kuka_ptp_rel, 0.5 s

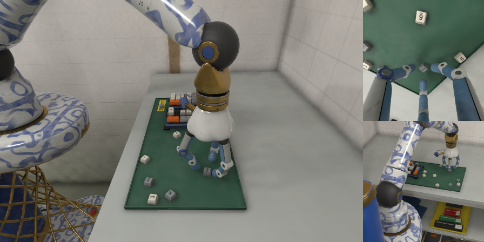R joints 8 47 -13 78 11 56 -28, 593 -153 37, -1 -1 -100, 100 10 -1, 37, tips 0 -26 146, 23 13 147, -23 13 147. Torso joints 496. Base. Camera 554 -497 372, -4 84 -54, 100 3 -3

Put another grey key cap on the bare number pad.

PTP_REL {A1 0.18, A2 1.37, A3 0.29, A4 0.24, A5 0.21, A6 -1.61, A7 -0.12}
GRIP(20.5)
SET_thumb({thumb_x 0.0, thumb_y 8.6, thumb_z 0.8})
SET_index({index_x -7.1, index_y -4.2, index_z 0.2})
SET_middle({middle_x 7.8, middle_y -4.6, middle_z 0.1})
